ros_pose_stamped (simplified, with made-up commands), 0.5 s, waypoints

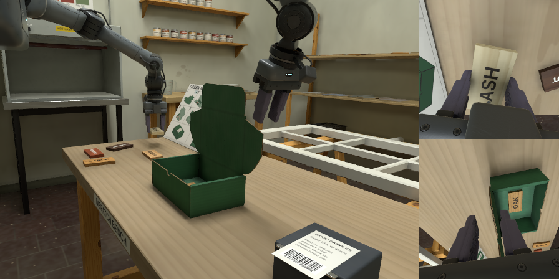R 557 -262 240, -2 35 -94, -100 -6 0, 34. L 533 501 74, 1 1 -100, -100 9 -1, 51. Camera 124 -830 339, 44 87 -22, 89 -45 2
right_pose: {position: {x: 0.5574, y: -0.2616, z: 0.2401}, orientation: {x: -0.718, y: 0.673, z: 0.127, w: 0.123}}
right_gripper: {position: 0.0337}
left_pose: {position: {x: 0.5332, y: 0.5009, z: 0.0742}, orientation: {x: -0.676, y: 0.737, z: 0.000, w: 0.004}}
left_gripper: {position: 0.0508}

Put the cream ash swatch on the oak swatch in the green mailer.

right_pose: {position: {x: 0.5568, y: -0.2623, z: 0.2401}, orientation: {x: -0.718, y: 0.674, z: 0.127, w: 0.122}}
left_pose: {position: {x: 0.4893, y: 0.3083, z: 0.1013}, orientation: {x: -0.692, y: 0.722, z: 0.001, w: 0.002}}
left_gripper: {position: 0.0408}
